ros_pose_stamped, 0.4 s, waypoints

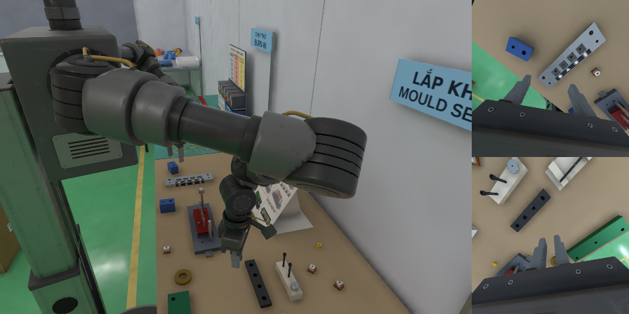R 320 -289 144, 0 0 -100, -67 -74 0, 16. L 341 380 130, 0 0 -100, 34 -94 0, 74. Base. Camera 81 -771 728, 39 80 -46, 90 -44 0
right_pose: {position: {x: 0.3200, y: -0.2885, z: 0.1435}, orientation: {x: 0.934, y: -0.358, z: -0.001, w: 0.000}}
right_gripper: {position: 0.0158}
left_pose: {position: {x: 0.3413, y: 0.3799, z: 0.1305}, orientation: {x: 0.985, y: 0.174, z: -0.002, w: 0.001}}
left_gripper: {position: 0.0735}
base: {forward: 0.0000, left: 0.0000, turn_left: 0.000}

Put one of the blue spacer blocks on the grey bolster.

right_pose: {position: {x: 0.3202, y: -0.2884, z: 0.1435}, orientation: {x: 0.934, y: -0.358, z: -0.001, w: 0.000}}
left_pose: {position: {x: 0.3433, y: 0.4668, z: 0.1113}, orientation: {x: 0.999, y: 0.050, z: 0.002, w: 0.000}}
